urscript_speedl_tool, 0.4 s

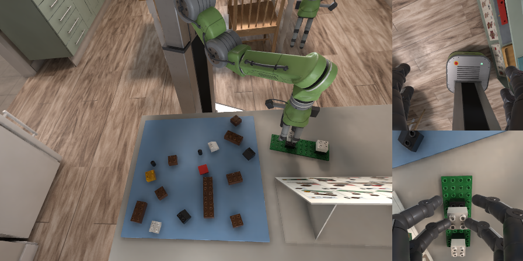R 226 624 385, -1 100 0, 30 0 95, 39, tips 18 -28 146, 18 28 147, -18 17 145, -18 -18 144. L 374 578 840, 0 100 0, -43 0 -90, 126, tips 18 74 147, 18 -74 147, -18 -74 147, -18 74 147. Base. Camera 1565, -11 83 55, 99 13 0

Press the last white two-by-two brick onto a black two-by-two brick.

speedl(in_tool([-0.005, 0.004, 0.003, 0.00, 0.00, 0.00]), a=5) # right
rq_move(176) # right
set_thumb([0.000, 0.000, 0.000]) # right
set_index([0.000, 0.000, 0.000]) # right
set_middle([0.000, 0.000, 0.000]) # right
set_ring([0.000, 0.000, 0.000]) # right
speedl(in_tool([0.000, 0.000, 0.000, 0.00, 0.00, 0.00]), a=5) # left
rq_move(0) # left
set_thumb([0.000, 0.000, 0.000]) # left
set_index([0.000, 0.000, 0.000]) # left
set_middle([0.000, 0.000, 0.000]) # left
set_ring([0.000, 0.000, 0.000]) # left
set_base([0.000, 0.000, 0.000])
